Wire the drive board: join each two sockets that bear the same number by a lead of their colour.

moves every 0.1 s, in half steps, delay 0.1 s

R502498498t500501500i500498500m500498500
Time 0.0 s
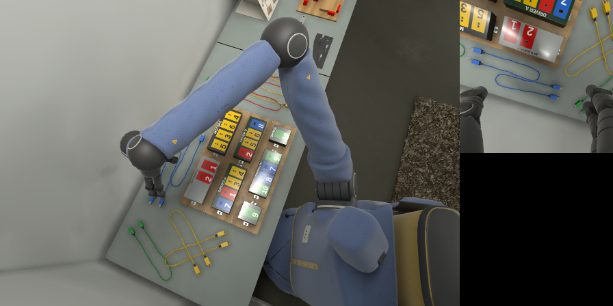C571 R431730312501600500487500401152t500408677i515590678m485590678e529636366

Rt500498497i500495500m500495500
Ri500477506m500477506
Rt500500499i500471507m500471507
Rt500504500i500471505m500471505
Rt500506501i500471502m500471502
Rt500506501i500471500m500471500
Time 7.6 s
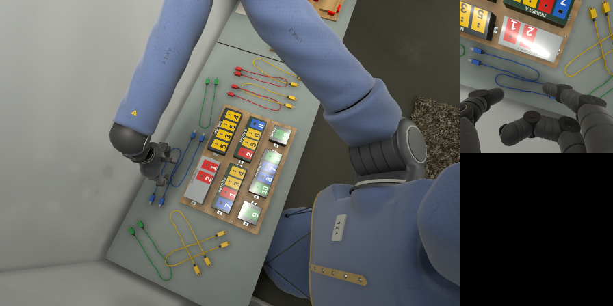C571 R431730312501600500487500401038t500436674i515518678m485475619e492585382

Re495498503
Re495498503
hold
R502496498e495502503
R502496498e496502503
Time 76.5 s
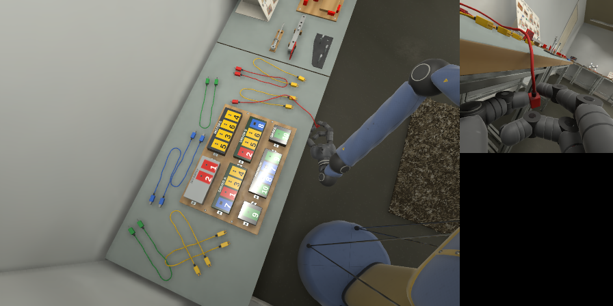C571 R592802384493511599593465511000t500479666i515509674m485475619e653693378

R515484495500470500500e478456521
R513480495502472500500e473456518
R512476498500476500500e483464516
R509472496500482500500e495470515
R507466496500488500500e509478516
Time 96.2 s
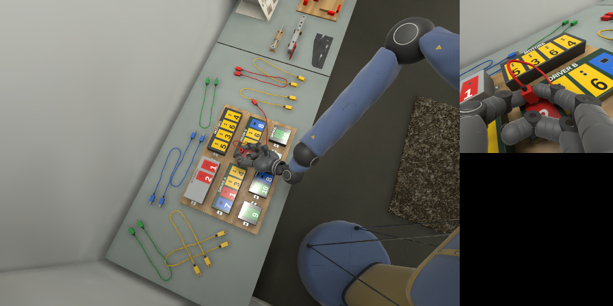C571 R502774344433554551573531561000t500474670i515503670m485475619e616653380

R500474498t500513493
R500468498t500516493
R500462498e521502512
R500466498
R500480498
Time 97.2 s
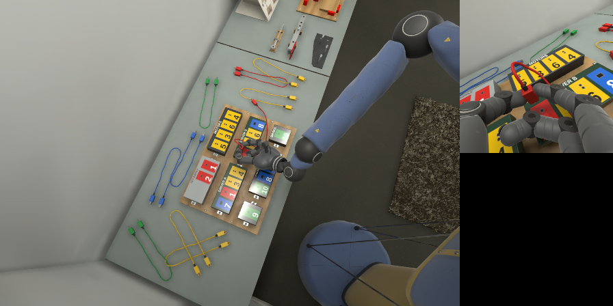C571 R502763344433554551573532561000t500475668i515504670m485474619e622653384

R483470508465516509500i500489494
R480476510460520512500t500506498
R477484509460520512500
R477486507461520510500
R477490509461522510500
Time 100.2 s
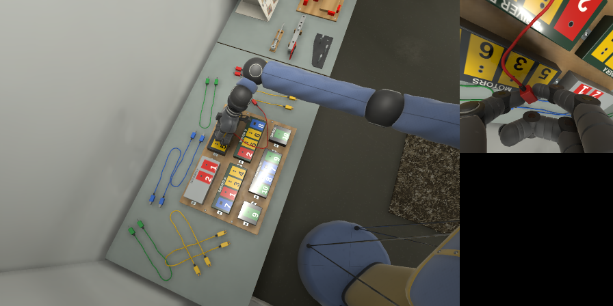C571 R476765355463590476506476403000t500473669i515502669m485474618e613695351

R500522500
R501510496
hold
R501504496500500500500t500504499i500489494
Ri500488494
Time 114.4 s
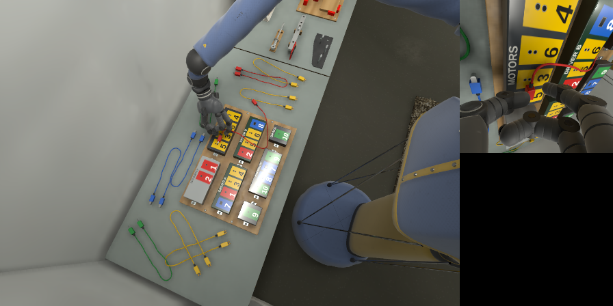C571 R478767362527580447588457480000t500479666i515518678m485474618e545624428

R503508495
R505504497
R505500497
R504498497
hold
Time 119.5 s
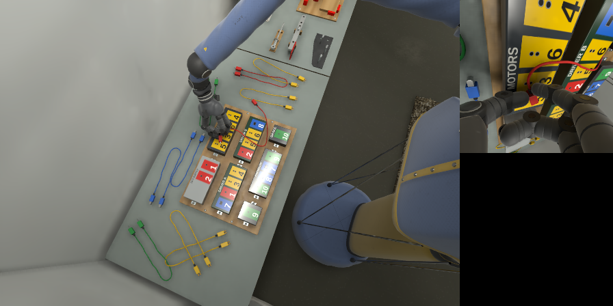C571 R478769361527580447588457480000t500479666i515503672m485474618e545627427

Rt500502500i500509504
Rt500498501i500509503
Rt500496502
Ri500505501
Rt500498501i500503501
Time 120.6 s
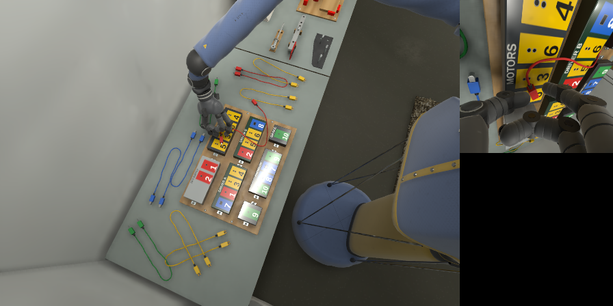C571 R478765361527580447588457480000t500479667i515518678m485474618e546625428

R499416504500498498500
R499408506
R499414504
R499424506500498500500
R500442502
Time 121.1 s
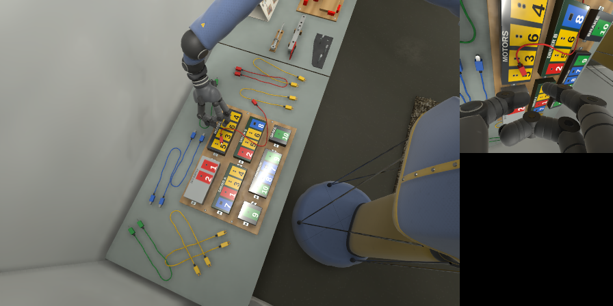C571 R478744363527580447588457480000t500479667i515518678m485474618e548610432

R500456502
R500474500
hold
hold
hold
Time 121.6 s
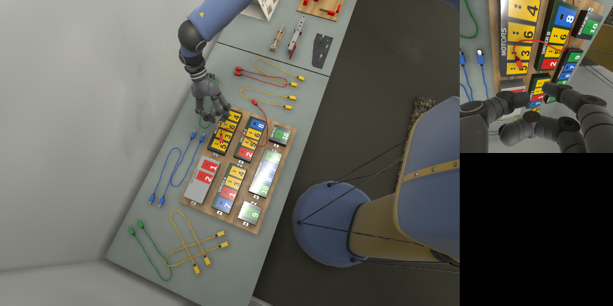C571 R477737364528580447588457481000t500479667i515518678m485474618e549604434

hold
R502522491500486500500
R504546489502474500500
R501556484502466500500e438536415
R500550488502464500500e440540414
R502548489502464500500e445544409
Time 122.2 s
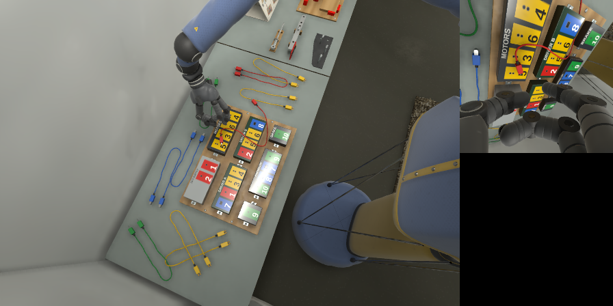C571 R478745363535580452590457494000t500479667i515518678m485474618e542607423

R502546491500466500500e447544409
R504554491500472500500e455560417
R505558493500484500500e469574439
R504550497502492500500e481572457
R504538497e488560470
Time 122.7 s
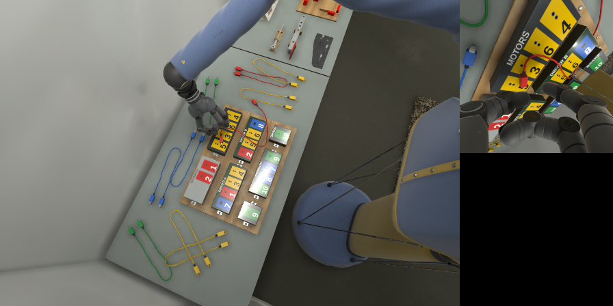C571 R478759361547580462588457518000t500479667i515518678m485474618e532620405

R503520495
hold
hold
R504498497
hold
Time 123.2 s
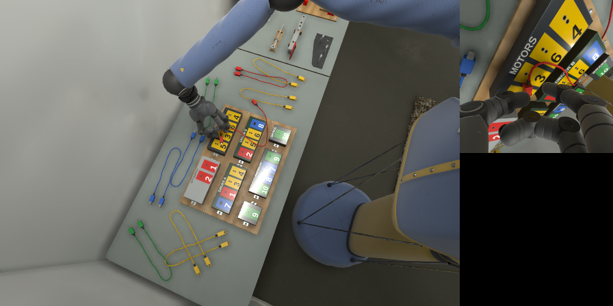C571 R478764361547580463588457519000t500479667i515518678m485474618e531626403

hold
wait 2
R504498499
hold
R502498498
hold
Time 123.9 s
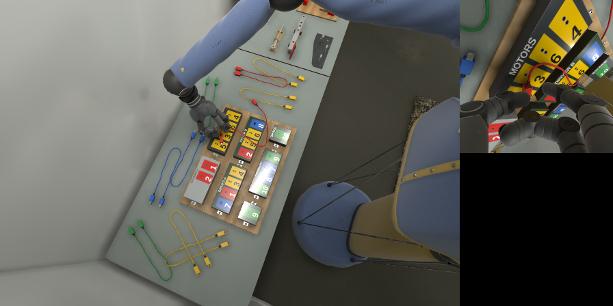C571 R478764362547580463588457519000t500479667i515518678m485474618e532626403

R501502494
R500510492
R502516487500498498500
R502518487
R504514489
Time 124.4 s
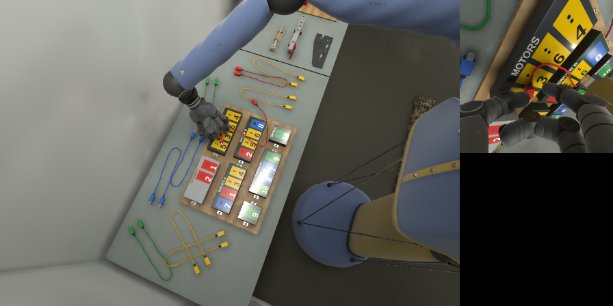C571 R478766361548579463588456519000t500479667i515518678m485474618e531628401

R505510497
R506504499
R506502499
R505500497
hold
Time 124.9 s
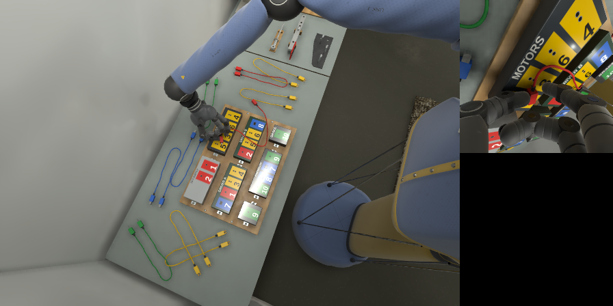C571 R479769360548579463587456520000t500479667i515518678m485474618e531631400

hold
hold
R502498498
R502500498
R502502498
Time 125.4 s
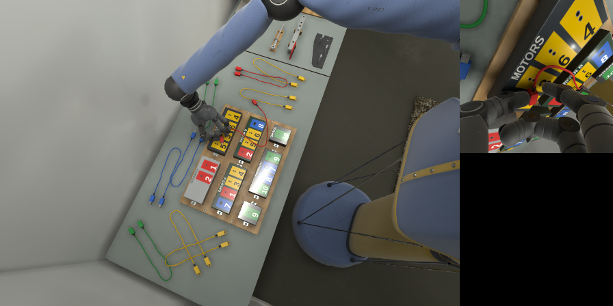C571 R479770360548579463587456520000t500479667i515518678m485474618e531631400

R504504497t500500499e500520488
Rt500501498e500522488
Rt500500499
Rt500499499
hold
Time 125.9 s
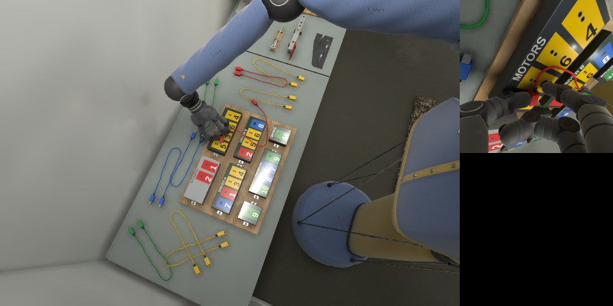C571 R479770360548580463588457520000t500481665i515518678m485474618e531633400

Rt500497500
R504498497i500501501
R504494497t500496501
R504494497t500497502
Rt500499502
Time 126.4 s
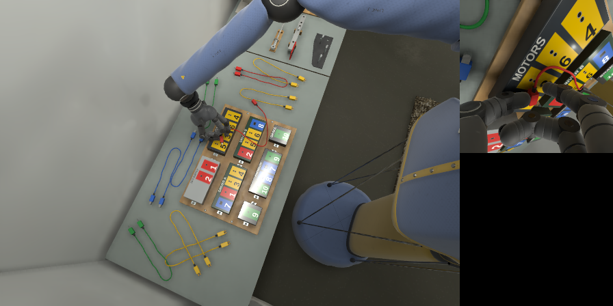C571 R479770360548580463588456520000t500479664i515519679m485474618e531632400

Rt500501502
Rt500504501
Rt500503500i500499499
Rt500501500
Ri500494499
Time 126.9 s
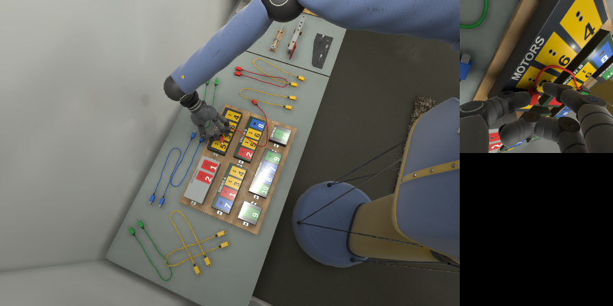C571 R479770360548579463588456520000t500480666i515519678m485474618e531632400

Ri500491497
Ri500491497
Ri500491496
Ri500491496
Ri500491496
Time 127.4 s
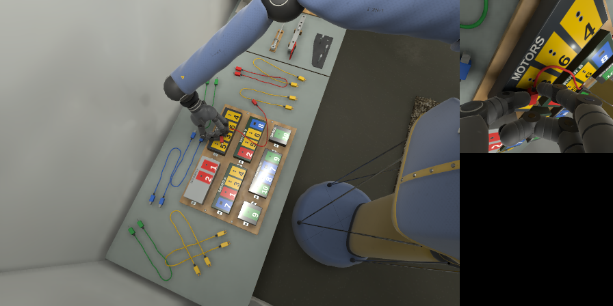C571 R479770360548579463587456520000t500480667i515509675m485474618e531632400

Rt500500499i500491496
Ri500491496
Rt500500499
Rt500501499i500492496
Rt500503498i500492495
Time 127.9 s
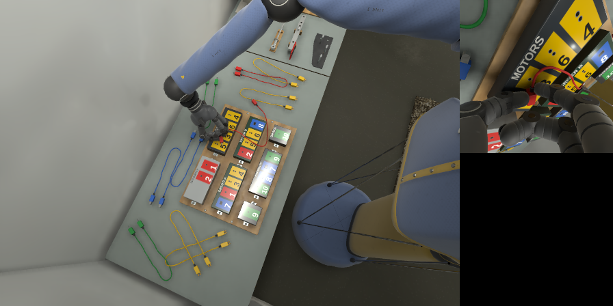C571 R479770360548579463587456520000t500477666i515505673m485474618e531632400

hold
hold
R504488497t500503500i500494497
R504476497t500506499i500492496
R502464498t500508499
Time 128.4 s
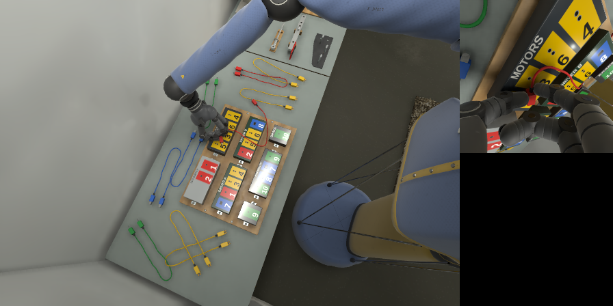C571 R479768360548579463587456520000t500477666i515504672m485474618e531632400

R502456498t500510497
R502448498t500510497
R504452497t500508497
R504468497
Rt500493502i500501500
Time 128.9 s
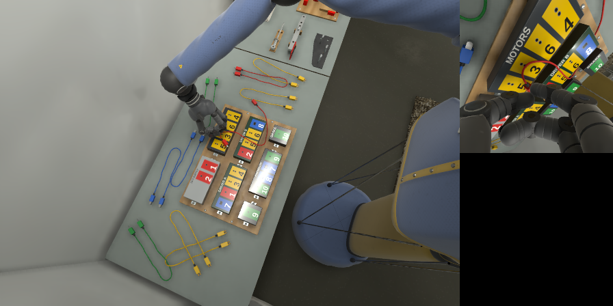C571 R479758360548580463588456520000t500486665i515499670m485474618e532624405

Ri500501501
Rt500494502
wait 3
R503496495
hold
hold
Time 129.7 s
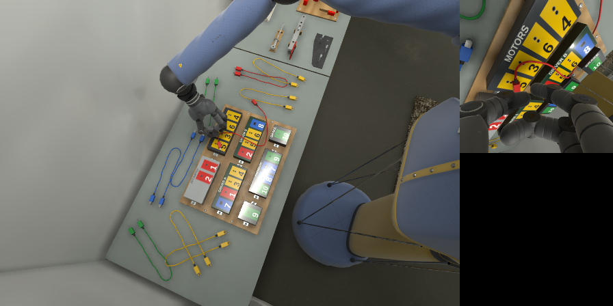C571 R479757359548579463587456520000t500479667i515500671m485474618e532623405

hold
Ri500509504
hold
Ri500509504
Ri500509503
Ri500509503
Ri500509503
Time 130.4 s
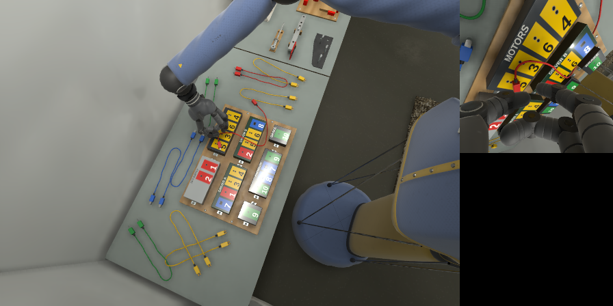C571 R479757359548579463587456520000t500479667i515510675m485474618e532623405

hold
hold
hold
R502484498
R500468498
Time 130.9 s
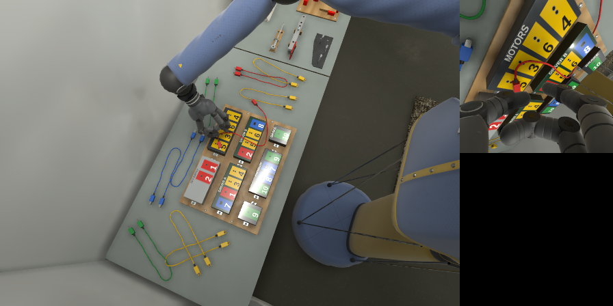C571 R479757359548579463587456520000t500479667i515518678m485474618e532623405

R498450500
R498440502
R497434505502498502500
R495438505
R497448505
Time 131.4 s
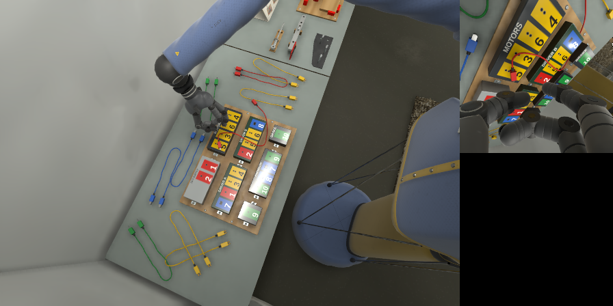C571 R478743361548580464588457520000t500479667i515518678m485474618e533614408

R498460502
R500478500
hold
R504498497
hold
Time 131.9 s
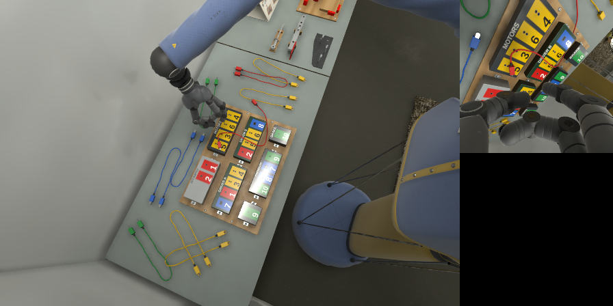C571 R477737362548580464588456520000t500479667i515518678m485474618e533608409

R501502496
R499528486500496500500
R497558474500490500500
R496580470500486500500
R496584470500486500500
R498574480500492500500
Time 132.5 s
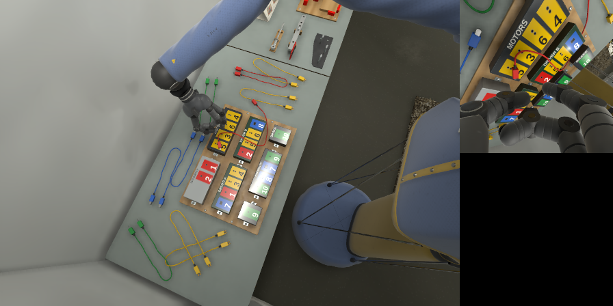C571 R476748358550580467586456526000t500479667i515518678m485474618e529615399

R502560487500496500500
R504544497
R504532497
R504518497
hold
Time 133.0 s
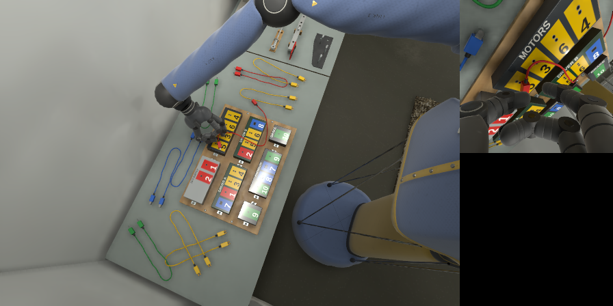C571 R476763356552579468585456529000t500479667i515518678m485474618e526627390

hold
hold
R501504494500500502500
R500512492501500504500
R502518489
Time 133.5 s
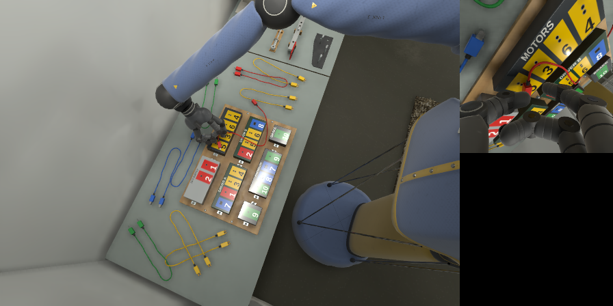C571 R476764355552580469585456529000t500479667i515518678m485474618e526628390

R504516491
R505512493
R505508497
R505504497
R506502499
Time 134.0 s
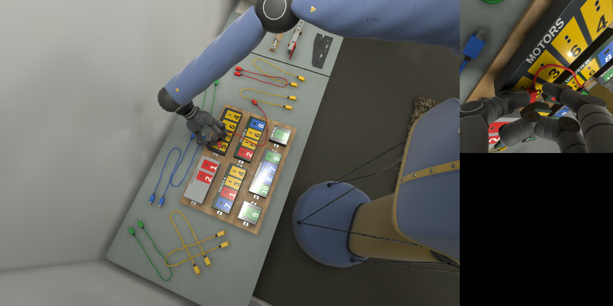C571 R476768354551580469586457529000t500479667i515518678m485474618e527630389

hold
hold
hold
R504498497
R504500497
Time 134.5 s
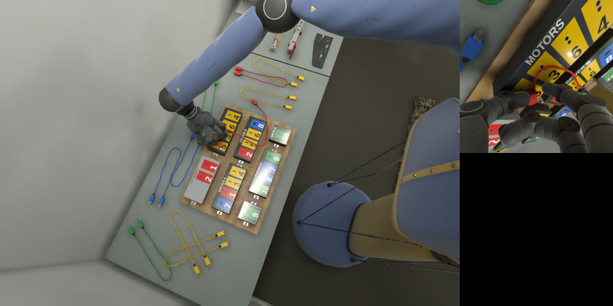C571 R476769354551580469586457529000t500479667i515518678m485474618e527631390

R504502497
R502502498
hold
hold
R504498497
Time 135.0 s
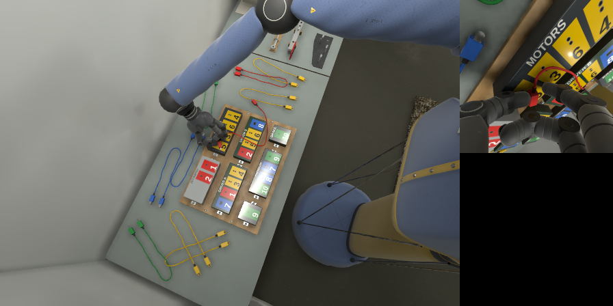C571 R476770354551580469586457529000t500479667i515518678m485474618e527631389

Rt500500499
hold
R504496497
R504494497
hold
Rt500500501
R502496498
hold
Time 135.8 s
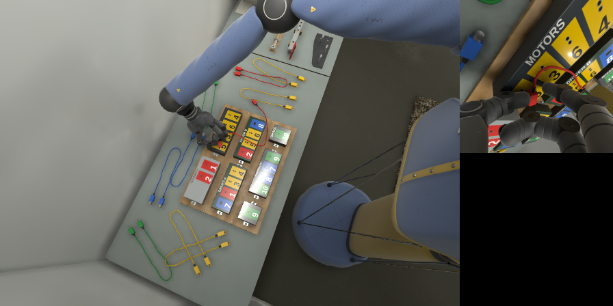C571 R476769354551580469586457529000t500480666i515518678m485474618e527631390

hold
hold
Ri500491496
hold
Ri500491496
Ri500492497
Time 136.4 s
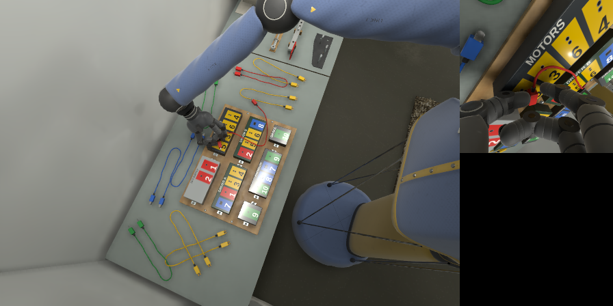C571 R476769354551580469586457529000t500479667i515512675m485474618e527631390

Ri500493497
Ri500493497
Ri500493497
Rt500500498i500493497
Rt500500499i500493497
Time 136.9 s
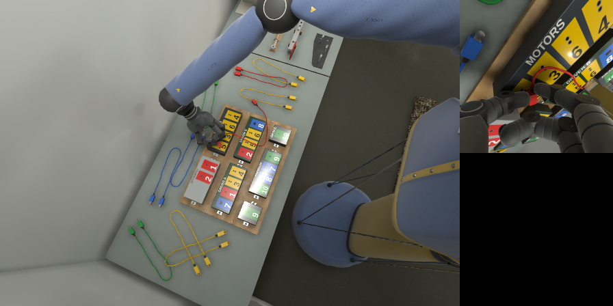C571 R476769354551580469586457529000t500479667i515505672m485474618e527631390

Ri500493497
Rt500502498i500493496
Rt500503498i500492496
R504496497
R504488497
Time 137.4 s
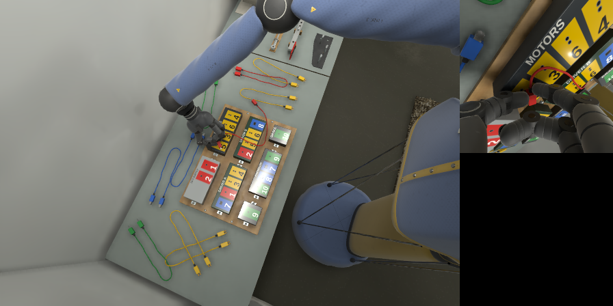C571 R476769354551580469586457529000t500477666i515502671m485474618e527631390

R504478497
R502464498t500503500i500497499
R502456498t500506500i500496499
R504450497t500509498i500494498
R504452497t500510497
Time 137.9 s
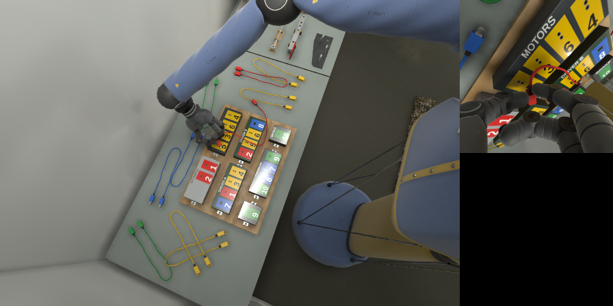C571 R476763354551580469586458529000t500478667i515503672m485474618e527626393

R503468495i500492496
Rt500504498i500493496
Rt500496501i500500499
R502498498t500494502i500501500
Ri500502501
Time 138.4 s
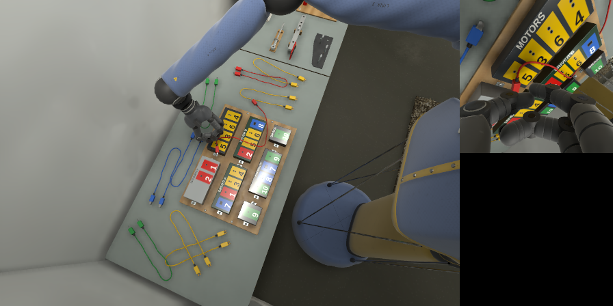C571 R476757354551580469586457529000t500485665i515498670m485474618e528621395

Ri500508504
Rt500498501i500508504
Ri500509504
Ri500509504
Ri500509503
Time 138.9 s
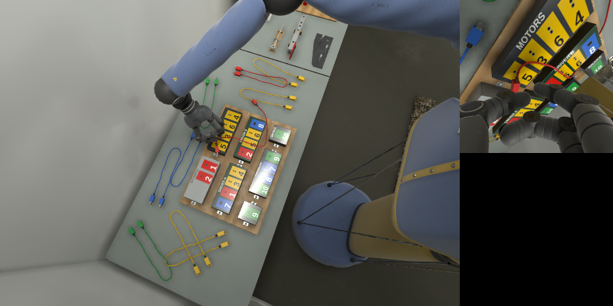C571 R476757354551580469586457529000t500480667i515506674m485474618e528621395

Ri500509503
Ri500508502
hold
Ri500503501
hold
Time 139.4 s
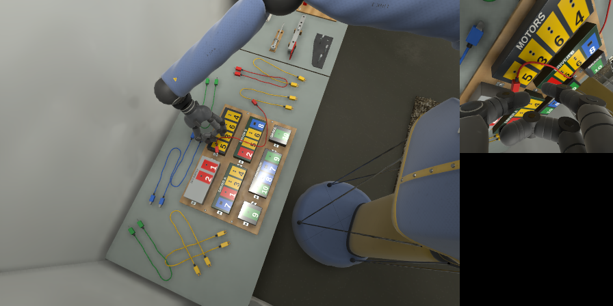C571 R476757354551580469586457529000t500479667i515518678m485474618e528621395

hold
R496516489500508500500
R490532480500516498500
R489536478502518498500
R490528482502514500500
R496514489500508500500
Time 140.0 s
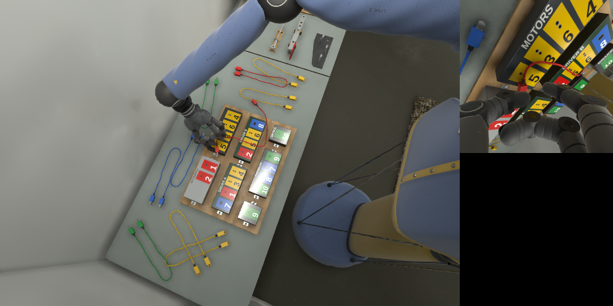C571 R474762351549580465587456522000t500479667i515519678m485474618e528628394

hold
hold
hold
R502498498
R501504496500502502500
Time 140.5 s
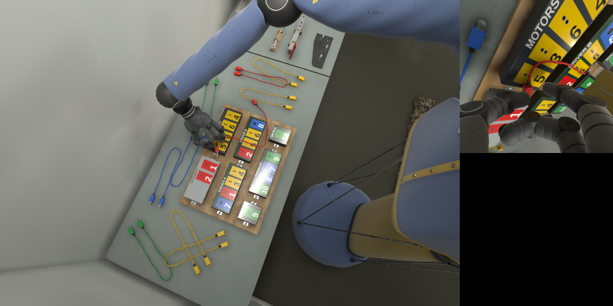C571 R474764350548580463588456519000t500479667i515519678m485474618e528630394

R500512490500504502500
R502518489
R502518487
R504516491
R505510493
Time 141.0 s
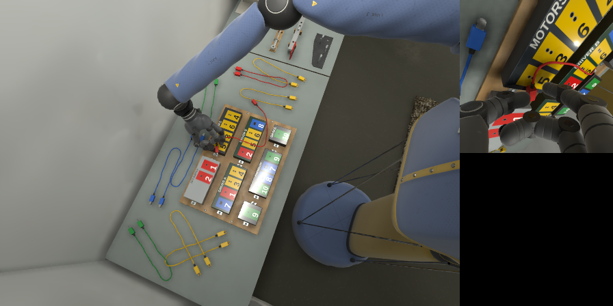C571 R473768348547580462588457517000t500479667i515519678m485474618e528633394

R507506496
hold
R506500499
Rt500500499
hold
